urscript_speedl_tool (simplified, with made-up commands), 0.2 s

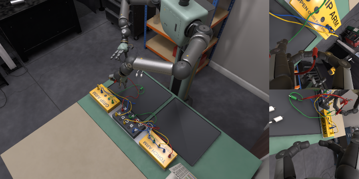R -115 1143 1096, -13 59 -80, -55 -71 -43, 22, tips 0 -21 129, 23 103 129, 0 19 131, -23 102 129. L -150 1118 891, -39 88 27, -91 -42 6, 8, tips 0 16 129, 23 -79 145, 0 -10 131, -23 -77 145. Base. Camera 1271, -1 81 59, 100 1 0

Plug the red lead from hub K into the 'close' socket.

right: speedl(in_tool([0.000, 0.000, 0.000, 0.00, 0.00, 0.00]), a=5)
right: rq_move(210)
right: set_thumb([0.000, 0.000, 0.000])
right: set_index([0.000, 0.000, 0.000])
right: set_middle([0.000, 0.000, 0.000])
right: set_ring([0.000, 0.000, 0.000])
left: speedl(in_tool([0.140, 0.069, 0.020, 0.33, 0.14, -1.46]), a=5)
left: rq_move(255)
left: set_thumb([0.000, 0.000, 0.000])
left: set_index([0.000, 0.000, 0.000])
left: set_middle([0.000, 0.000, 0.000])
left: set_ring([0.000, 0.000, 0.000])
set_base([0.000, 0.000, 0.00])
